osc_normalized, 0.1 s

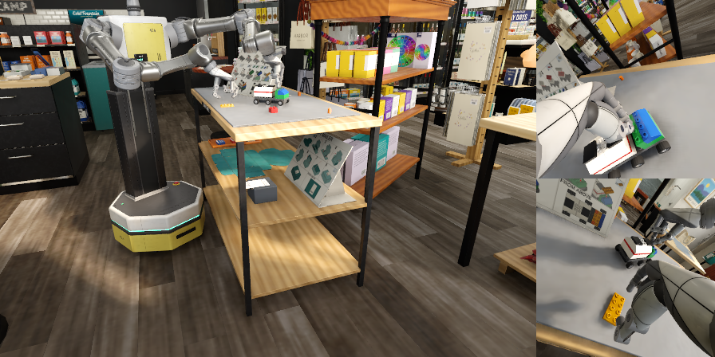R 545 138 902, 0 0 -100, 61 79 0, 33, tips 14 16 125, 16 85 126, 7 47 80, -11 43 72. L 710 337 949, 0 0 -100, 30 -95 0, 0, tips 18 -44 134, 19 -55 135, 7 -50 65, -11 -47 59. Base. Camera 1808 -992 1167, -61 69 -38, 75 66 -2

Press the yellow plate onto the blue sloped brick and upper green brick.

[0.000, 0.000, 0.000, 0.000, 0.000, 0.000, 0.36, 0.000, 0.000, 0.000, 0.000, 0.000, 0.000, 0.000, 0.000, 0.000, 0.000, 0.000, 0.000, 0.000, 0.000, 0.000, 0.000, 0.000, 0.000, 1.00, 0.000, 0.000, 0.000, 0.004, -0.007, -0.006, 0.000, 0.006, 0.015, 0.000, 0.005, 0.016, 0.000, 0.000, 0.000]
